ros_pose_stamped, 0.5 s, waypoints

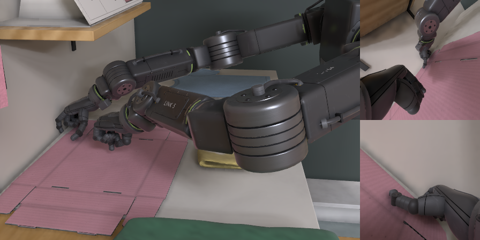R 748 -41 -10, 19 1 -98, 98 -1 19, 24, tips 78 19 76, 12 75 99, 5 36 63, -8 34 56, -18 33 51. L 594 120 37, 28 -16 -95, -82 47 -32, 0, tips 18 -37 68, 15 -40 104, 5 -37 62, -8 -33 56, -19 -32 50. Base. Camera 326 925 429, 13 -92 -37, -99 -14 -1
right_pose: {position: {x: 0.7475, y: -0.0413, z: -0.0098}, orientation: {x: 0.708, y: 0.700, z: 0.072, w: 0.064}}
right_gripper: {position: 0.0242}
right_thumb: {thumb_x: 0.0780, thumb_y: 0.0190, thumb_z: 0.0758}
right_index: {index_x: 0.0121, index_y: 0.0752, index_z: 0.0995}
right_middle: {middle_x: 0.0051, middle_y: 0.0365, middle_z: 0.0627}
right_ring: {ring_x: -0.0082, ring_y: 0.0339, ring_z: 0.0558}
right_little: {little_x: -0.0182, little_y: 0.0328, little_z: 0.0505}
left_pose: {position: {x: 0.5943, y: 0.1200, z: 0.0370}, orientation: {x: -0.493, y: 0.854, z: -0.142, w: 0.083}}
left_gripper: {position: 0.0000}
left_thumb: {thumb_x: 0.0177, thumb_y: -0.0368, thumb_z: 0.0676}
left_index: {index_x: 0.0149, index_y: -0.0398, index_z: 0.1044}
left_middle: {middle_x: 0.0051, middle_y: -0.0366, middle_z: 0.0623}
left_ring: {ring_x: -0.0084, ring_y: -0.0334, ring_z: 0.0555}
left_little: {little_x: -0.0188, little_y: -0.0323, little_z: 0.0504}
base: {forward: 0.0000, left: 0.0000, turn_left: 0.000}

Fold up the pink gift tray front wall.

right_pose: {position: {x: 0.7479, y: -0.0168, z: -0.0126}, orientation: {x: 0.707, y: 0.700, z: 0.067, w: 0.068}}
right_gripper: {position: 0.0396}
right_thumb: {thumb_x: 0.0894, thumb_y: 0.0053, thumb_z: 0.0667}
right_index: {index_x: 0.0123, index_y: 0.0762, index_z: 0.0992}
right_middle: {middle_x: 0.0052, middle_y: 0.0364, middle_z: 0.0626}
right_ring: {ring_x: -0.0083, ring_y: 0.0334, ring_z: 0.0554}
right_little: {little_x: -0.0179, little_y: 0.0328, little_z: 0.0500}
left_pose: {position: {x: 0.6001, y: 0.1165, z: 0.0281}, orientation: {x: -0.493, y: 0.854, z: -0.142, w: 0.083}}
left_thumb: {thumb_x: 0.0176, thumb_y: -0.0369, thumb_z: 0.0677}
left_index: {index_x: 0.0148, index_y: -0.0396, index_z: 0.1050}
left_middle: {middle_x: 0.0050, middle_y: -0.0361, middle_z: 0.0631}
left_ring: {ring_x: -0.0083, ring_y: -0.0334, ring_z: 0.0561}
left_little: {little_x: -0.0188, little_y: -0.0323, little_z: 0.0507}
base: {forward: -0.0002, left: 0.0000, turn_left: 0.000}
